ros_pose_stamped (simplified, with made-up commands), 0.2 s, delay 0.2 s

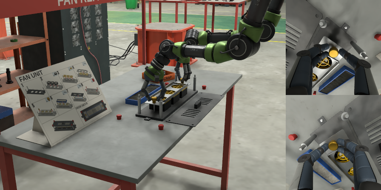R 581 -174 88, 0 0 -100, -87 48 1, 20, tips 0 -20 146, 12 17 147, -12 16 147. L 579 172 85, -1 -1 -100, 86 51 -1, 24, tips 0 23 146, 12 -19 146, -12 -18 146. Base. Camera -131 1615 647, 45 -84 -32, -88 -47 -1
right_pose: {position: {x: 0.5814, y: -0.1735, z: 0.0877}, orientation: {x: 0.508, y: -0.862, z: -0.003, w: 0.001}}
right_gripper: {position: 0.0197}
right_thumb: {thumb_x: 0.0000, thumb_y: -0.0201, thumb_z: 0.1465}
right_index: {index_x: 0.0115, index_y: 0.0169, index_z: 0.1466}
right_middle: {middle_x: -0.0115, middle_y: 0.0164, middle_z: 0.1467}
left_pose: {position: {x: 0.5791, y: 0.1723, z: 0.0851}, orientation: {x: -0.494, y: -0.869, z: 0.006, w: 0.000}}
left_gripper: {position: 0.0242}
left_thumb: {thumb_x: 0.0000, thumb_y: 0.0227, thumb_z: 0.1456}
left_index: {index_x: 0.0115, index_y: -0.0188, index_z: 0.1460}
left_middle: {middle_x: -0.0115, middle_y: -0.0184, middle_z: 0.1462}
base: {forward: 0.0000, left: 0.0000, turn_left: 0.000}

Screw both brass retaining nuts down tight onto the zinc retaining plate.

right_pose: {position: {x: 0.5812, y: -0.1750, z: 0.0867}, orientation: {x: 0.048, y: -0.999, z: 0.000, w: 0.001}}
right_gripper: {position: 0.0005}
right_thumb: {thumb_x: 0.0000, thumb_y: 0.0036, thumb_z: 0.1353}
right_index: {index_x: 0.0115, index_y: 0.0026, index_z: 0.1410}
right_middle: {middle_x: -0.0115, middle_y: 0.0007, middle_z: 0.1402}
left_pose: {position: {x: 0.5805, y: 0.1725, z: 0.0858}, orientation: {x: -0.030, y: -1.000, z: 0.002, w: 0.001}}
left_gripper: {position: 0.0342}
left_thumb: {thumb_x: 0.0000, thumb_y: 0.0261, thumb_z: 0.1452}
left_index: {index_x: 0.0115, index_y: -0.0247, index_z: 0.1461}
left_middle: {middle_x: -0.0115, middle_y: -0.0248, middle_z: 0.1462}
